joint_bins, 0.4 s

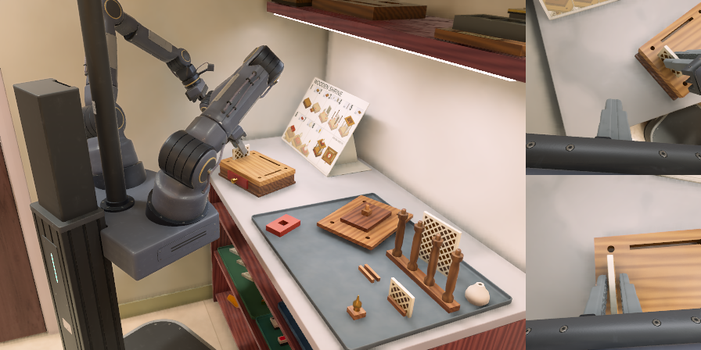R joints -16 63 33 95 87 -62 106, 511 73 88, 52 -6 -85, -11 -99 0, 16. L joints 13 23 2 99 9 38 109, 529 247 186, 36 -36 -86, -76 -65 -4, 0. Torso joints 540. Base. Camera -566 -1025 707, 67 61 -42, 68 -73 1

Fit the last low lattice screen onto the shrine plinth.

130 125 134 128 131 123 124 50 128 128 128 129 128 127 128 0 129 128 128 128
